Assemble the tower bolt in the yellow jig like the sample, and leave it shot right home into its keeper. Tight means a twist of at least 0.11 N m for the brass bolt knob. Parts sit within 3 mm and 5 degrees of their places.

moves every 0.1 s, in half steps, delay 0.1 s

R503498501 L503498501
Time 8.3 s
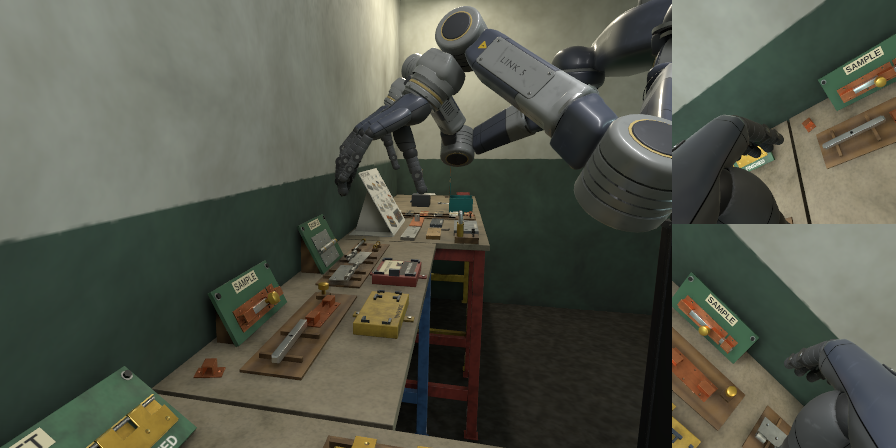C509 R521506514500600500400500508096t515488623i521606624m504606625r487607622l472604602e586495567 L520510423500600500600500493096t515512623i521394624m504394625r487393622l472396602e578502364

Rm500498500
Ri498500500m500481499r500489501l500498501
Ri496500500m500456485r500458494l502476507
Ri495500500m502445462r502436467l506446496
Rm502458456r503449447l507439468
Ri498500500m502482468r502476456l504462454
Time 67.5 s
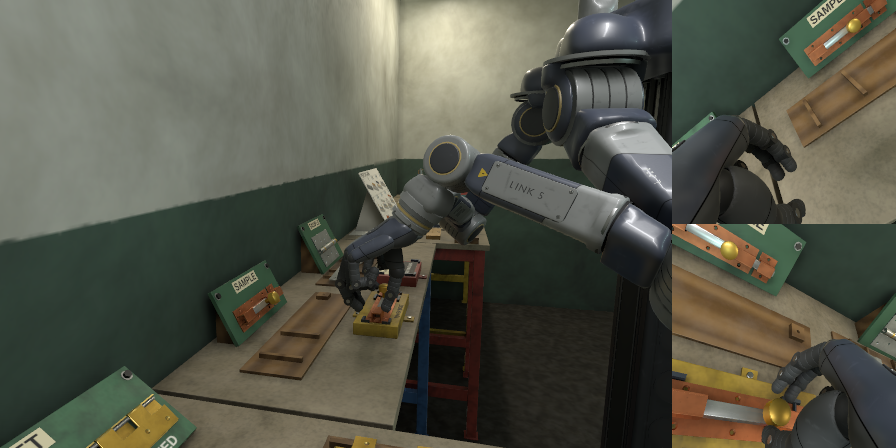C509 R527571489500600500415500553030t515524624i524570625m506569625r490541562l478540557e585544543 L515553414500600501597500474025t515474625i524433625m507434625r490459566l479461560e590527351

R503500501500390500500r500500502
R505498501498384501500r500500502l501500501e535434610
R504498500498388501500
R504498500499394498500
R503498498497402499500l500499501
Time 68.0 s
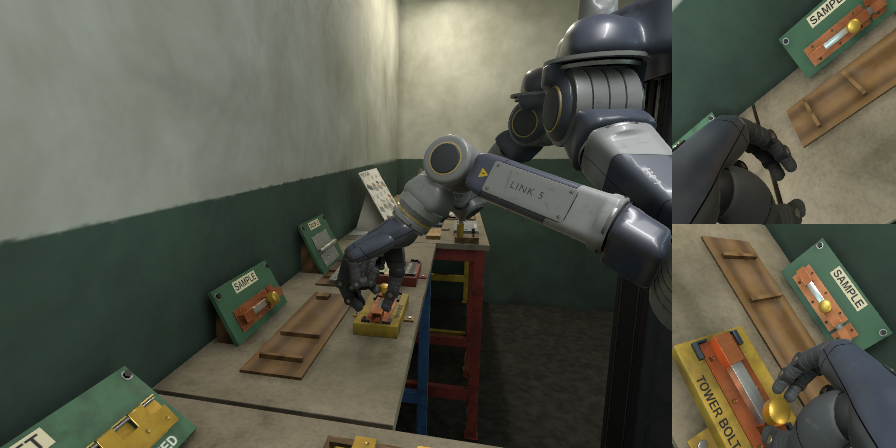C509 R528571489501600501410501457031t515524624i523570625m506569625r490541565l479540559e590525569 L515553414500600501597500474025t515474625i524433625m507434625r490459566l479461560e590527351

R502498499497412499500
R500498500498418501500
R500496500498420501500r500500501
R500496500497420499500
R502498499497416499500
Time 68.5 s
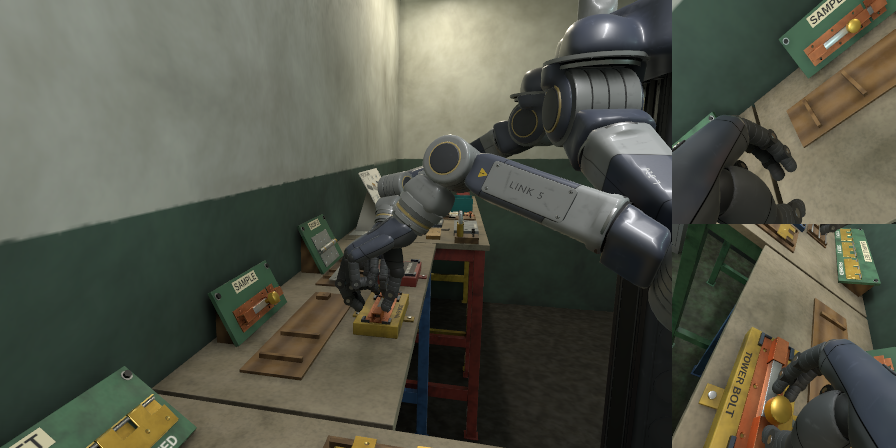C509 R528571489500600502470502405031t515524624i523570625m506569625r490541566l478539560e580510572 L515553414500600501597500474025t515474625i524433625m507434625r490459566l479461560e590527351

R503498498498404501500
R503498498500392500500e423490441
R502498499500386500500
R502498499498384501500e416476417
R505500501500382500500
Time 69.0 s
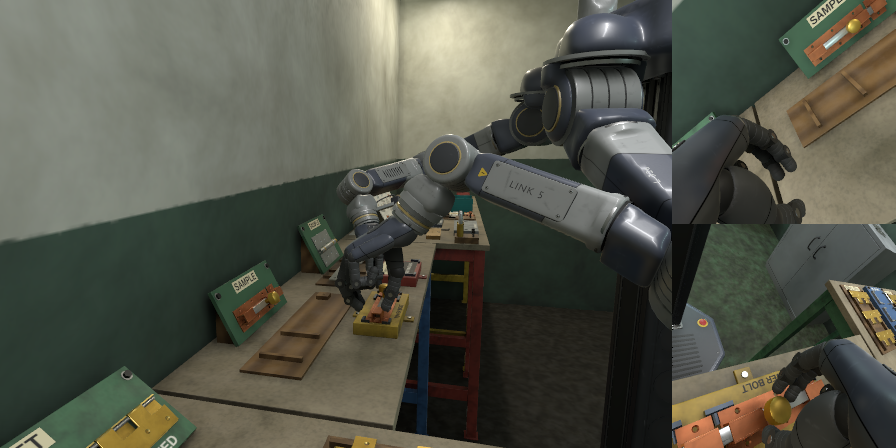C509 R528571488500600500561500421031t515524624i523570625m506569625r490541566l478539560e561507556 L515553414500600501597500474025t515474625i524433625m507434625r490459566l479461560e590527351

R504500502500382500500e432470408
R504500502500384500500
R502500503501384502500t500503500i500498500m500497500e457470419
R502500503501384502500t500505500i500495500m500495500
R502498503501388502500t500505500m500495500e475472443
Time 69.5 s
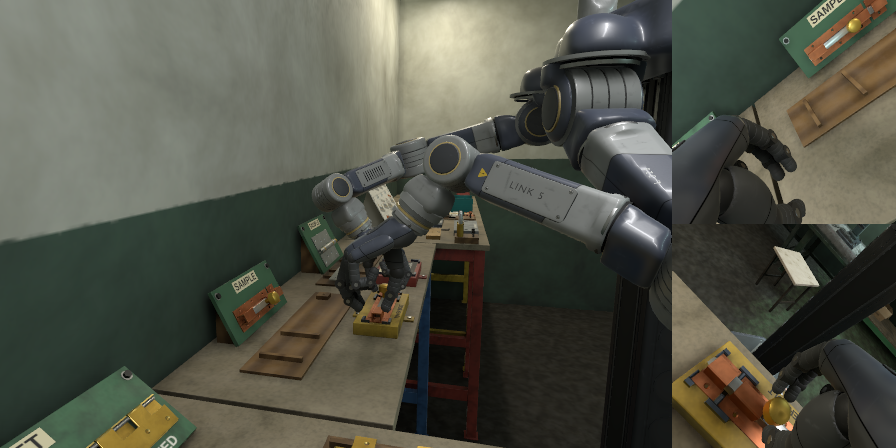C509 R528571489500600500598500520028t515525624i523569625m506568625r490541566l478539560e547500534 L515553414500600501597500474025t515474625i524433625m507434625r490459566l479461560e590527351

R502500503502424499500t500505500i500495500m500495500
R502498503502470499500t500499500i500495500m500495500
Ri500495500m500499500
Ri500494500
Rt500509498i500498499m500497499r500500499
